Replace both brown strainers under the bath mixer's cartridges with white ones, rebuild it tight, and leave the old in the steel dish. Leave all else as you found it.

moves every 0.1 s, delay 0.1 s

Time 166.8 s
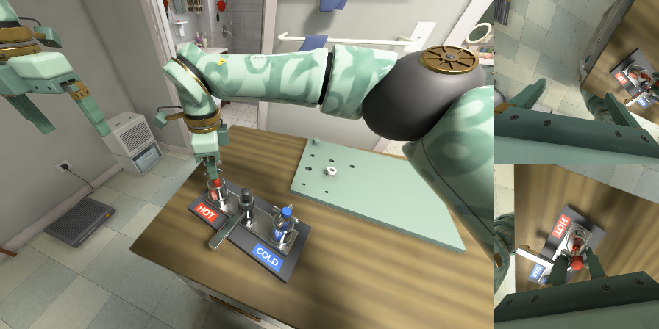C544 R479576323500600500484500599034e546519295 L416546322500600501600500491110e375514266

R525490495
R536495493
R545499491499500500500
R550504490e551503500
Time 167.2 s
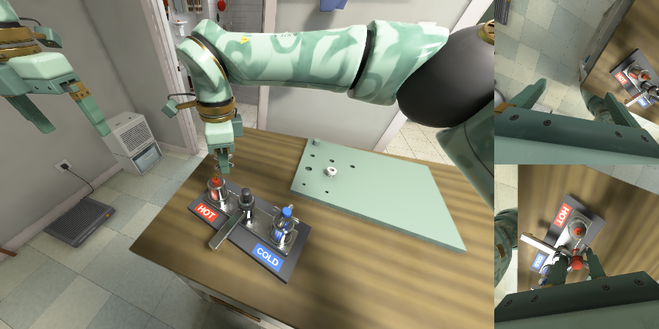C544 R489571322500600501484499599034e557515295 L416547322500600501600500491110e375514266

R552508490
R552511490
R552513490
R552516490
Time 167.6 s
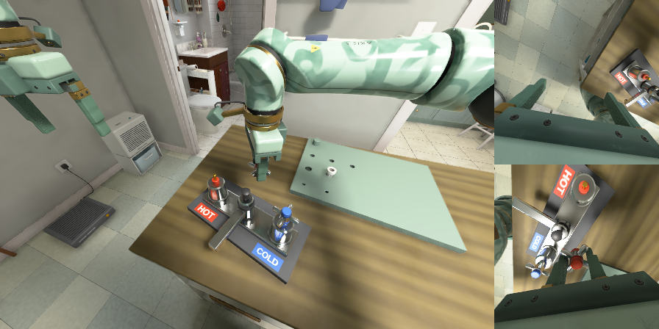C544 R510574318499600501484499599034e579517293 L416546322500600501600500491110e375514266

R552518490
R552520490499500500500
R551521490
R550522490
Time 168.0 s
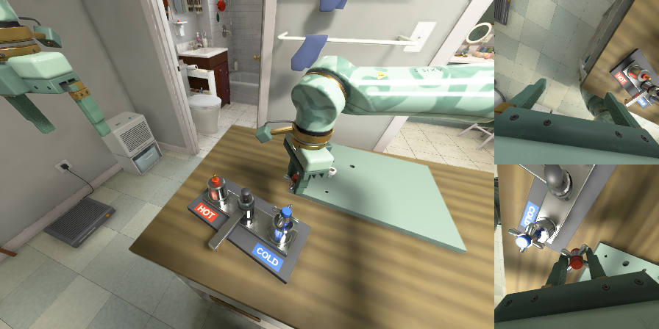C544 R532581314499600501484499599034e599521286 L416546322500600501600500491110e375514266

R547523491
R541524492
R529526494
R518527496
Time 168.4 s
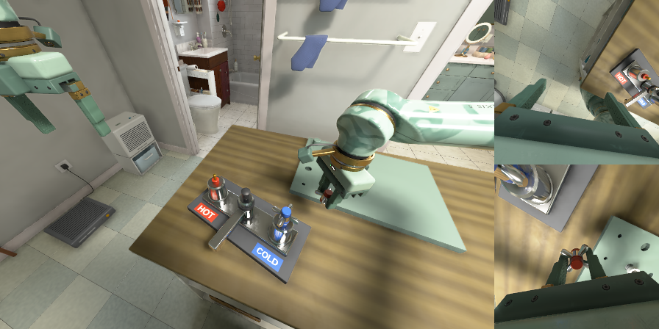C544 R552591311499600500484500599034e615527275 L416546322500600501600500491110e375514266

R508528498
R502527499
R500524500
R500519500
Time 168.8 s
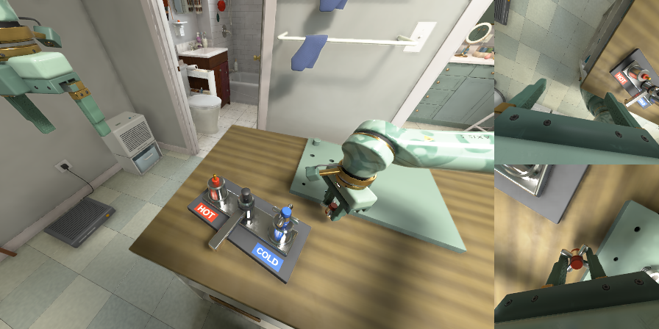C544 R556603310500600500484500599034e618533274 L416546322500600501600500491110e375514266

R500511500
hold
hold
hold
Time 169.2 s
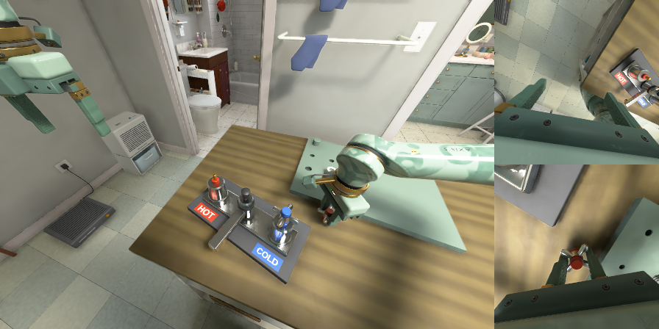C544 R556609310500600500484500599034e618536274 L416546322500600501600500491110e375514266

R499503499
R499507498
R499506498
R500503499
R500501499
